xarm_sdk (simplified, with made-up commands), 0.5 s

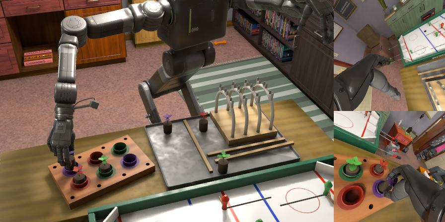R 368 -739 84, 0 0 -100, 80 -60 0, 29, tips 15 25 125, 23 69 125, 6 69 125, -10 41 61, -21 40 55. L 599 81 426, 0 0 -100, -100 0 0, 96, tips 15 12 123, 21 -106 124, 4 -106 125, -13 -107 122, -28 -104 102. Base. Camera 1406 -931 979, -71 40 -58, 50 87 -2
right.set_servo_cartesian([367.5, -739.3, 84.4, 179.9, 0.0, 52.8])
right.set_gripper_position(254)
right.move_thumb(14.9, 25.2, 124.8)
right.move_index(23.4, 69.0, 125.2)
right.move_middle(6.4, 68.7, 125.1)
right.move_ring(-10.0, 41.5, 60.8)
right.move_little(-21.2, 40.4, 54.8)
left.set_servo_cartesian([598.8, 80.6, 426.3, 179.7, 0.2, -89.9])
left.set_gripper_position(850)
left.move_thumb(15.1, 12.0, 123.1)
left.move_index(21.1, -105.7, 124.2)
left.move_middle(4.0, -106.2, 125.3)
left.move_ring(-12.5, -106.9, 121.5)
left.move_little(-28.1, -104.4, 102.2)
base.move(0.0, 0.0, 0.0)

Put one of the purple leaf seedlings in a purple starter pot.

right.set_servo_cartesian([368.3, -739.2, 61.4, 179.8, 0.0, 52.8])
right.set_gripper_position(123)
right.move_thumb(15.1, 30.1, 123.5)
right.move_index(23.0, 66.4, 124.8)
right.move_middle(6.4, 66.4, 124.5)
right.move_ring(-10.1, 41.7, 60.7)
right.move_little(-20.8, 40.4, 54.7)
left.set_servo_cartesian([599.0, 80.7, 426.2, 179.7, 0.2, -89.9])
base.move(0.1, 0.0, 0.0)
